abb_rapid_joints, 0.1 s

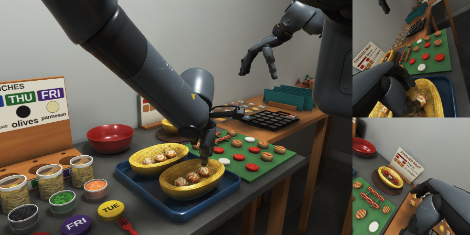R joints 3 146 -36 139 24 -7 109, 449 -347 256, 0 0 -100, 100 0 0, 96, tips 17 -13 122, 29 106 123, 6 107 125, -18 107 121. L joints 86 59 -126 130 -1 -27 88, 386 15 91, 2 -2 -100, -52 85 -2, 33, tips 17 -22 123, 26 -71 124, 6 -72 124, -13 -40 66. Torso joints 761. Base. Camera 16 506 392, 66 -68 -31, -72 -70 1
T_ROB_R: MoveAbsJ [2.6,145.7,-36.0,138.9,23.9,-6.8,108.8], vmax, fine, tool0;
T_ROB_R: g_MoveTo 96.0;
T_ROB_R: Set_thumb [16.8,-12.7,121.9];
T_ROB_R: Set_index [29.1,106.0,123.5];
T_ROB_R: Set_middle [5.6,107.0,124.6];
T_ROB_R: Set_ring [-18.0,106.8,121.1];
T_ROB_L: MoveAbsJ [85.9,59.0,-125.8,129.7,-0.6,-27.5,87.8], vmax, fine, tool0;
T_ROB_L: g_MoveTo 32.6;
T_ROB_L: Set_thumb [17.1,-22.2,123.2];
T_ROB_L: Set_index [25.7,-71.0,124.3];
T_ROB_L: Set_middle [5.6,-71.7,123.6];
T_ROB_L: Set_ring [-13.1,-40.0,66.0];
Set_torso [760.6];
Set_base [0.0,0.0,0.0];

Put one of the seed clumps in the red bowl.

T_ROB_L: g_MoveTo 33.6;
T_ROB_L: Set_thumb [17.1,-19.2,123.2];
T_ROB_L: Set_index [25.7,-74.0,124.3];
T_ROB_L: Set_middle [5.6,-73.7,124.6];
T_ROB_L: Set_ring [-13.1,-40.0,67.0];
Set_base [0.1,0.0,0.0];
